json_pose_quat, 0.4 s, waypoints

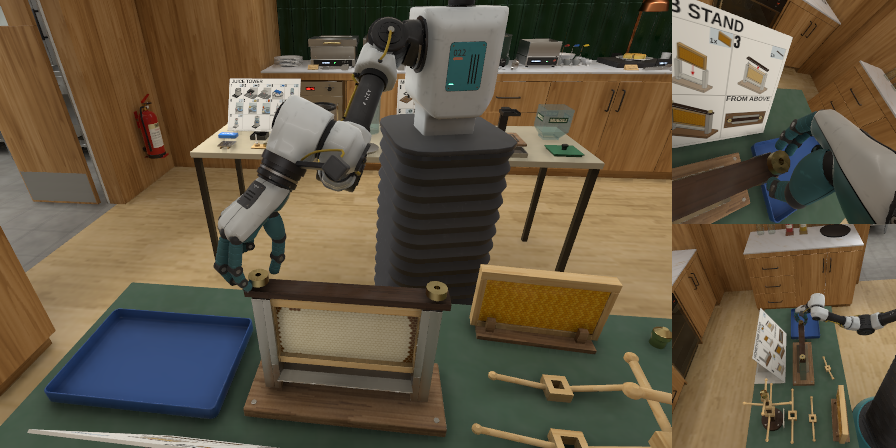R 549 -475 252, 0 1 -100, 56 -83 -1, 35, tips 15 22 124, 24 72 126, 6 72 125, -10 40 65, -22 39 59. Base. Camera 1013 -396 599, -86 7 -50, 9 100 -2
{"arm": {"position": [0.549, -0.475, 0.252], "rotation": [0.005, -0.957, -0.290, -0.004], "gripper": 0.035, "thumb": [0.015, 0.022, 0.124], "index": [0.024, 0.072, 0.126], "middle": [0.006, 0.072, 0.125], "ring": [-0.010, 0.040, 0.065], "little": [-0.022, 0.039, 0.059]}, "base": [0.000, 0.000, 0.000]}

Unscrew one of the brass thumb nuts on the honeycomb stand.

{"arm": {"position": [0.550, -0.474, 0.252], "rotation": [0.001, -0.996, 0.091, 0.001], "gripper": 0.009, "thumb": [0.016, 0.040, 0.120], "index": [0.023, 0.061, 0.124], "middle": [0.006, 0.062, 0.123], "ring": [-0.010, 0.040, 0.064], "little": [-0.021, 0.039, 0.057]}}
